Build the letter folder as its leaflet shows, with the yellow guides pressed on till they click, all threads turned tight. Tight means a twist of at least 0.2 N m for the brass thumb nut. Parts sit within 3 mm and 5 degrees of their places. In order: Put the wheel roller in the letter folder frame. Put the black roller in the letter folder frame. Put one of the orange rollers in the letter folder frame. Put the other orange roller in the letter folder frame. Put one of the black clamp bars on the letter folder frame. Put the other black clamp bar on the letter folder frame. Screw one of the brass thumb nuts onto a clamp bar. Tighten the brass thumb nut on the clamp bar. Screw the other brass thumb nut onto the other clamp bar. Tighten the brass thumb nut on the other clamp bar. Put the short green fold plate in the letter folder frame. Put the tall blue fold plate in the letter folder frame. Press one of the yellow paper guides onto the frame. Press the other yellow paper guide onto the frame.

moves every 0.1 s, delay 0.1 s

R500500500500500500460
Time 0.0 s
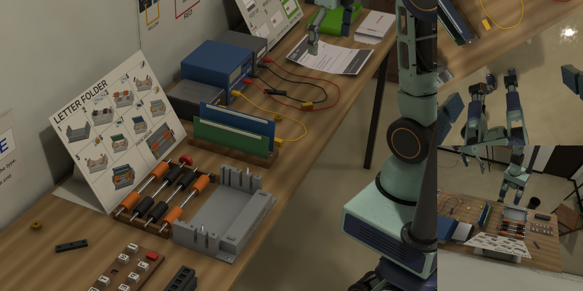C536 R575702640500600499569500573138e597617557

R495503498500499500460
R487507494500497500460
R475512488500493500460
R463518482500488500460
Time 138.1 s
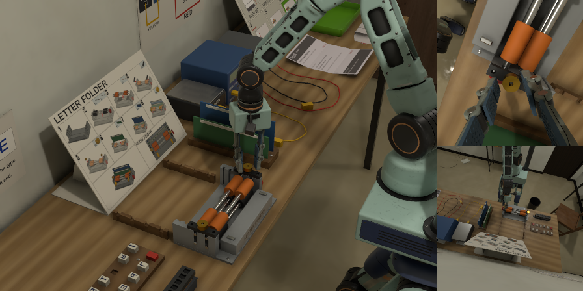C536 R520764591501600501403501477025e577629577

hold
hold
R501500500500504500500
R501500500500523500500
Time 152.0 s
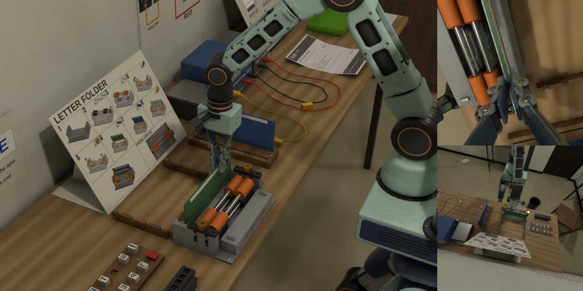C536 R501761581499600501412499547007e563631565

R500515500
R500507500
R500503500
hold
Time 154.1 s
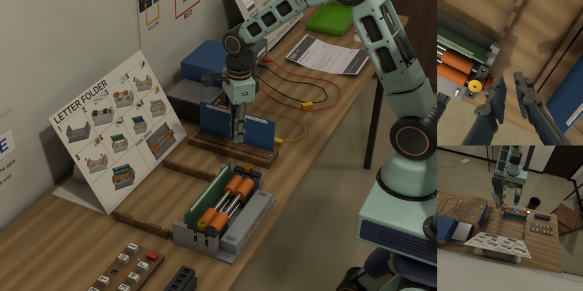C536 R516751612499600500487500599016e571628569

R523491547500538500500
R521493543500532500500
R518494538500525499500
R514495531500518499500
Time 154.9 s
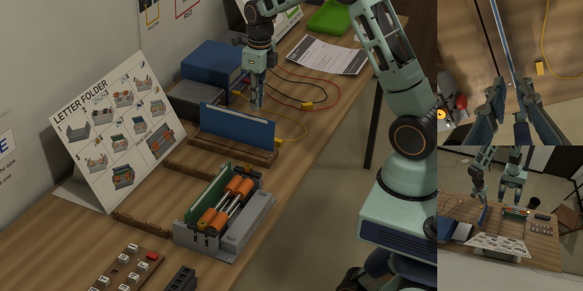C536 R528746638500600500547500588016e572631577

hold
R500500500500500500500
hold
R498504502500500500510
R496512504
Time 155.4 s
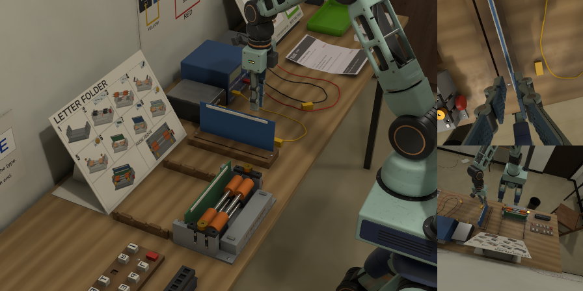C536 R528747639500600500547500588018e571631577

R495520505500499500500
R496525504
R498523502
R500517501
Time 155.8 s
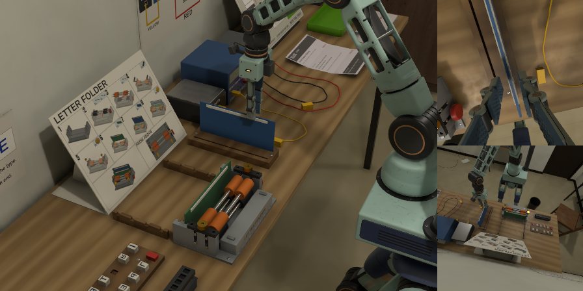C536 R526756640500600500546500589026e567636581

R500510500
R500504500
hold
hold
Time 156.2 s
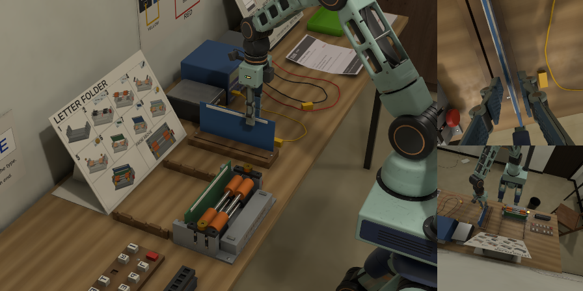C536 R526759640500600500546500589026e567637582

hold
R500500500500500500474
hold
hold
hold
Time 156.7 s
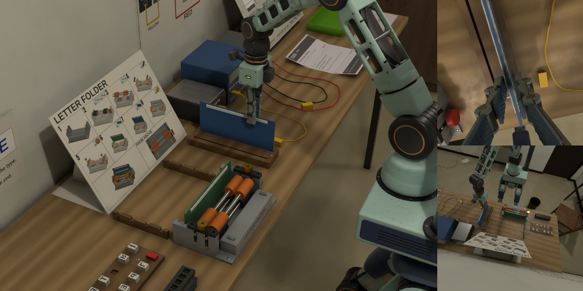C536 R526759640500600500546500589007e567637582

hold
hold
hold
hold
R500490500
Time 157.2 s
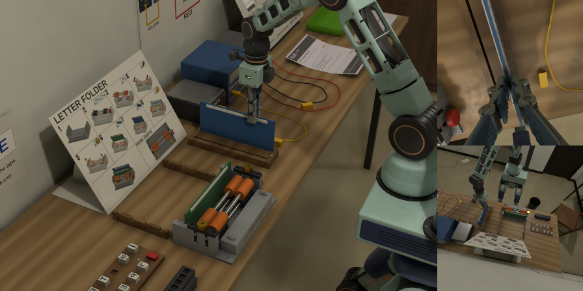C536 R526759640500600500546500589007e567637582

R500478500500499500500
R500463500500494500500
R500453499500487500500
R499449497500481500500
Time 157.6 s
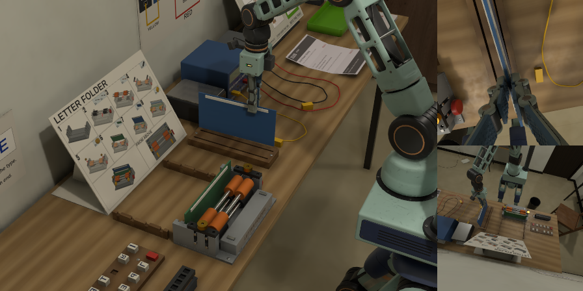C536 R526745640500600500538500593007e572632578

R496451492500477500500
R488468478500474500500
R480486463500471500500
R475497453501470500500
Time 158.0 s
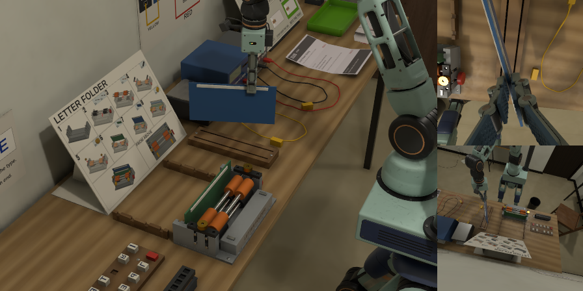C536 R523731633500600500505500600007e577627574

R474500451500469500500
R474501450499468500500
R474501451499468501500
R474501450500469501500
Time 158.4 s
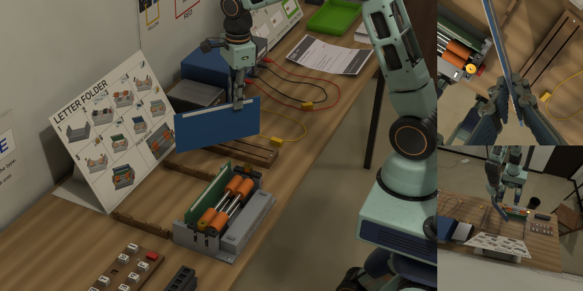C536 R511731612500600500458500591007e577625567

R475501451500471500500
R476504454499474500500
R478509459499477501500
R484516470499480501500
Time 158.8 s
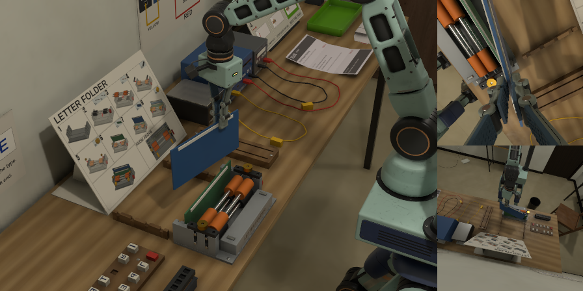C536 R499733589500600500421500561007e574625562

R491519483500484501500
R496518493500490501500e492504499
R500513498499495500500
R500506499499498500500
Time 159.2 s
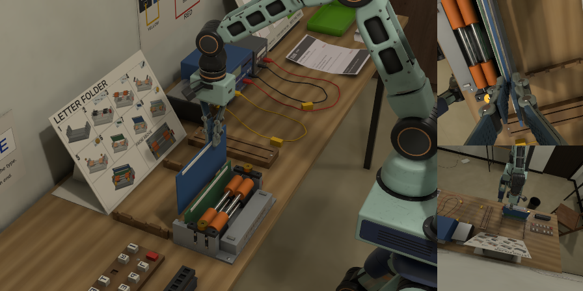C536 R497741584500600500412500547007e570627562

R500501501
hold
hold
R499502497500500501500
R498505495
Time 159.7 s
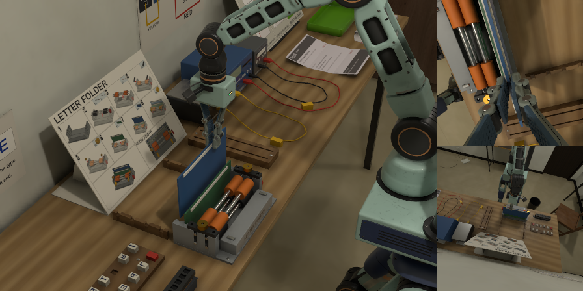C536 R497741584500600500412500547007e570627562

R499507496500500501500
R500507498500500501500
R500504500
R500501500
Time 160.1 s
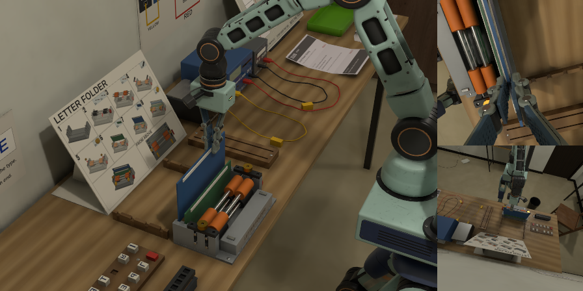C536 R497744583499600500412499547007e569627562

hold
hold
R500509500
R500519500
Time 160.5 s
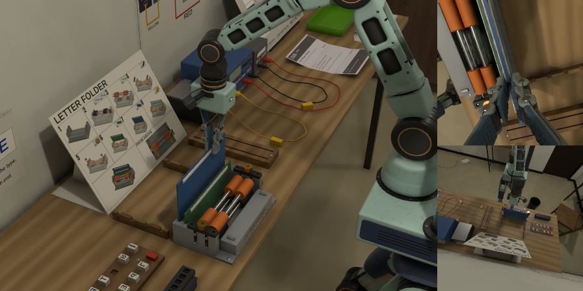C536 R496746583498600500411498546007e568627562

R500525500
R500525500
R500522500
R500516500
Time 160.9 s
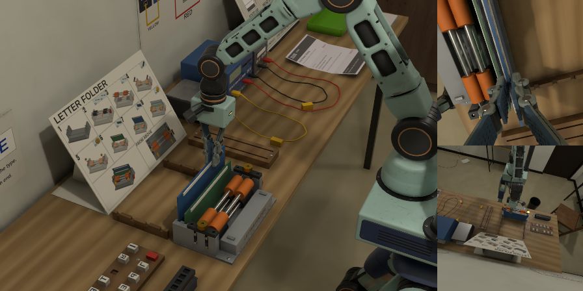C536 R496757583499600500412499547007e563631564

R500507500
hold
hold
R500501500500500500510
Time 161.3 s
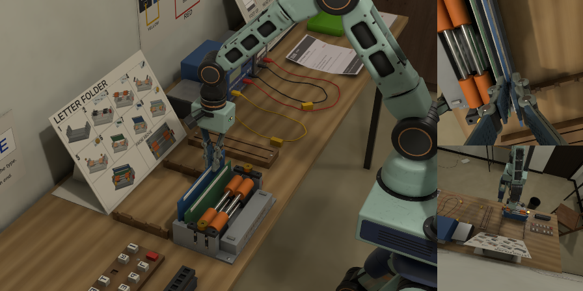C536 R496758583499600500412499547007e562632565

R500501500500500500509
hold
hold
hold
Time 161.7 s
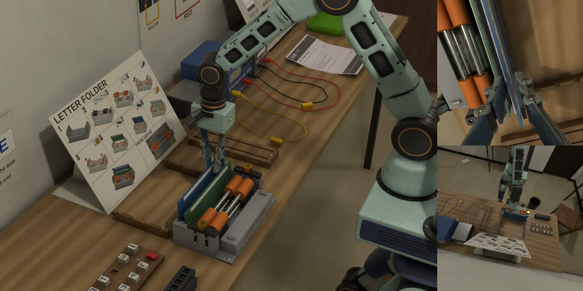C536 R496758583499600500412499547016e562632565

hold
R500489500
R502478503500503500500
R511476515500512500500
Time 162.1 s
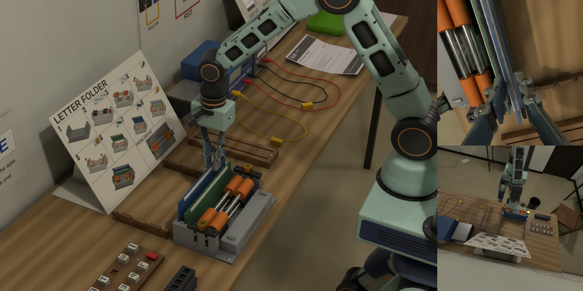C536 R497754583498600500412498548016e565630564

R521481528500520500500
R529490540500525500500
R533498546500527499500
R534506548499531499500
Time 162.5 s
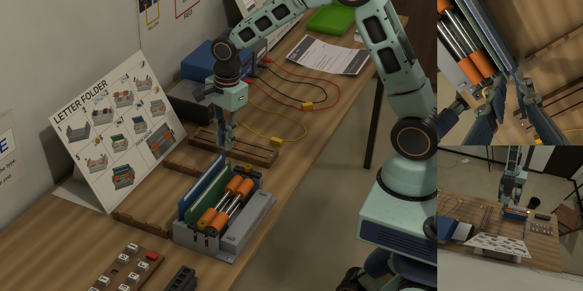C536 R508749599499600501435498576016e572627566

R534512547499534500500
R535519548500536500500
R533522547500536500500
R533524546500536499500
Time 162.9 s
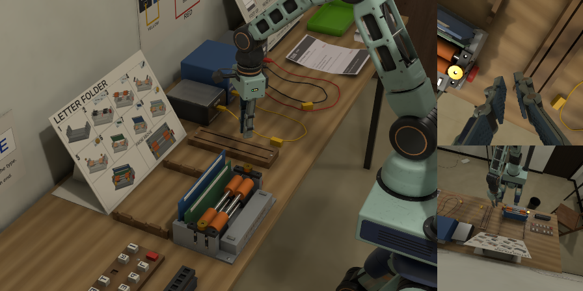C536 R523756620499600500483500599016e572629573

R532524545500534499500
R532523543500530500500
R531522541500526500500
R526519536501520500500
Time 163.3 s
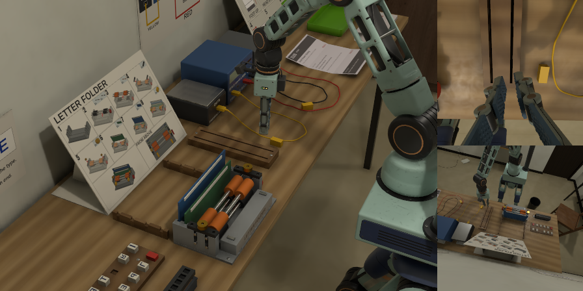C536 R536765637500600499525501597016e570634582

R520515529501514500500
R515510520501509500500
R510506513501505500500
R504503506
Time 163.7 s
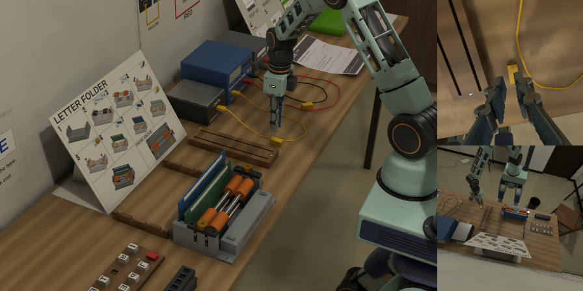C536 R544771649500600500544500590016e570640591

R501501502
R500500500500500500500
hold
R500501499500500500522
R500508499500503500500
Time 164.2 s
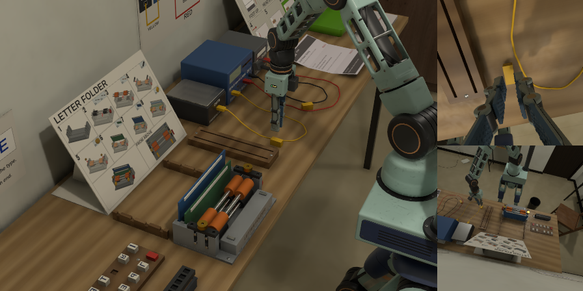C536 R545772649500600500545500589016e570641591

R501516498500506500500
R501522498500506500500
R501525498500505500500
R501521499e492511506
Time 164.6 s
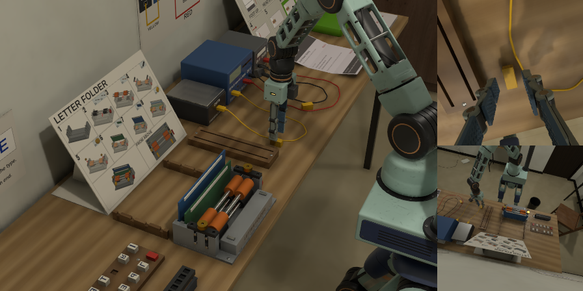C536 R545781648500600500552500585038e568645594

R500513500e494507503
R500506499
R500502500
hold
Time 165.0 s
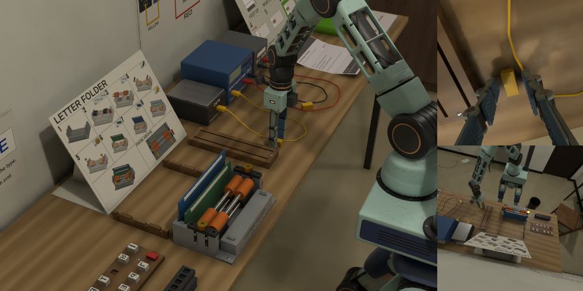C536 R545784648500600500552500585038e566647595

hold
R500500500500500500462
hold
hold
hold
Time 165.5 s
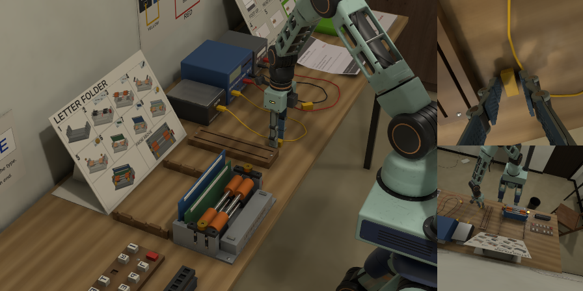C536 R545784648500600500552500585026e566647595

hold
hold
hold
hold
R500488500
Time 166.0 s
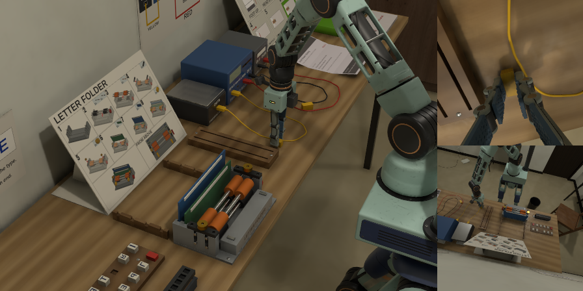C536 R545784648500600500552500585017e566647595

R499476498
R497465487
R495461474500499500500
R492465459
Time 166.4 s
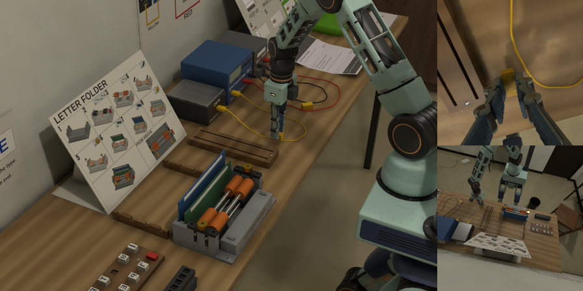C536 R544773644500600501552500585017e570637586

R489473449499499499500
R488478445499498499500
R488479445
R489481444499499499500
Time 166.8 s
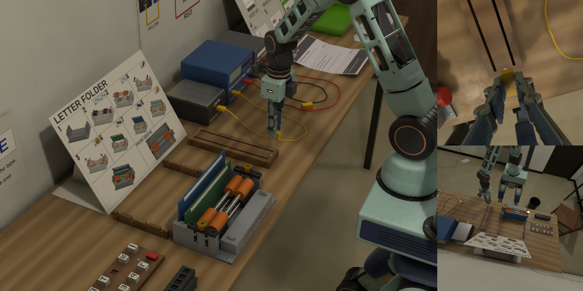C536 R540761622500600501550499587017e574626569

R488484443
R488489442499499500500
R488494442499498500500
R488503443
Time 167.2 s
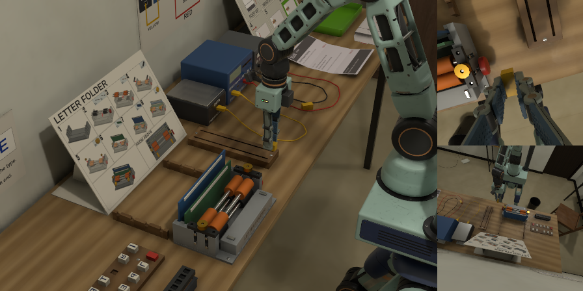C536 R535755597500600501549499587017e581620555

R488513447498499499500
R491525461
R495532479499499500500
R498527491
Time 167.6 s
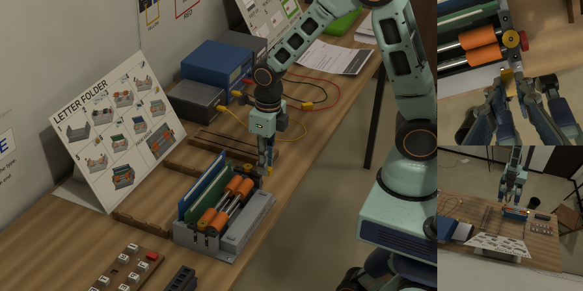C536 R530762578502600500548499588017e574623552

R500518498
R500508500
hold
R500500500
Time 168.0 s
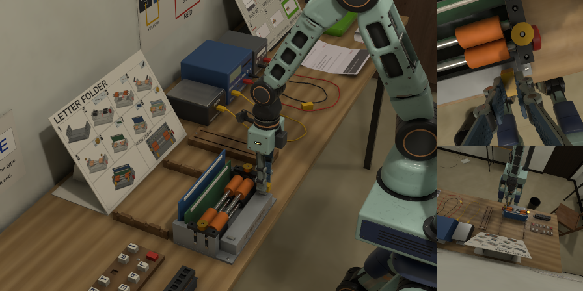C536 R530769577501600500547500588017e570624553

hold
R500501500
R500505500500499500500
R500510500
R500511501499499500500
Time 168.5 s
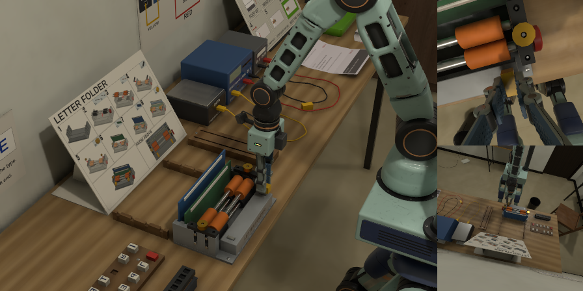C536 R530771576501600500546500589017e569626554

R500510501
R500509500
R500508500
R500508500
